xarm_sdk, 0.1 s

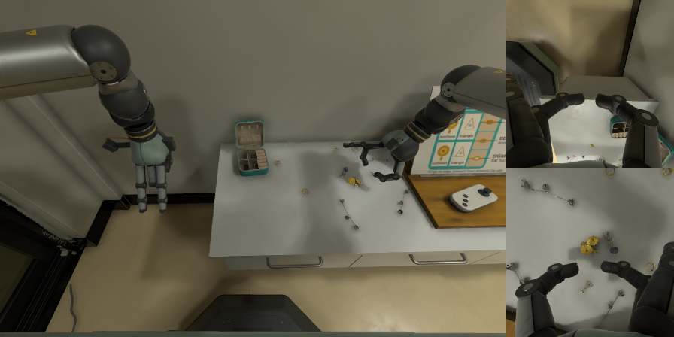R 560 -365 52, -10 46 -88, 84 51 17, 30, tips 0 -25 129, 23 103 129, 0 23 131, -23 102 130. L 477 226 132, 1 0 -100, 100 -1 1, 14, tips 0 17 129, 23 -103 129, 0 -15 131, -23 -103 129. Base. Head 0 50. Camera 130 -1 578, 64 0 -77, 0 -100 0
right.set_servo_cartesian([559.8, -364.9, 51.8, 168.9, -26.3, 126.4])
right.set_gripper_position(203)
right.move_thumb(0.0, -24.8, 128.9)
right.move_index(23.0, 102.6, 129.0)
right.move_middle(0.0, 23.1, 130.7)
right.move_ring(-23.0, 102.3, 129.5)
left.set_servo_cartesian([476.6, 226.3, 132.0, 179.3, -0.1, 89.5])
left.set_gripper_position(95)
left.move_thumb(0.0, 17.1, 128.6)
left.move_index(23.0, -102.6, 129.2)
left.move_middle(0.0, -14.7, 130.6)
left.move_ring(-23.0, -102.6, 129.2)
base.move(0.0, 0.0, 0.0)
head.move(0.1, 50.1)

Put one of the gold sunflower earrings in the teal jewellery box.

right.set_servo_cartesian([556.4, -352.3, 31.1, 169.0, -26.4, 131.3])
right.move_thumb(0.0, -24.8, 129.8)
right.move_middle(0.0, 23.2, 130.6)
right.move_ring(-23.0, 101.6, 129.7)
left.set_servo_cartesian([476.6, 226.5, 131.8, 179.3, -0.1, 89.5])
left.move_thumb(0.0, 17.5, 127.9)
left.move_index(23.0, -102.8, 128.8)
left.move_middle(0.0, -15.0, 130.7)
left.move_ring(-23.0, -102.8, 128.8)
base.move(-0.2, -0.1, 0.0)
head.move(-0.1, 50.1)
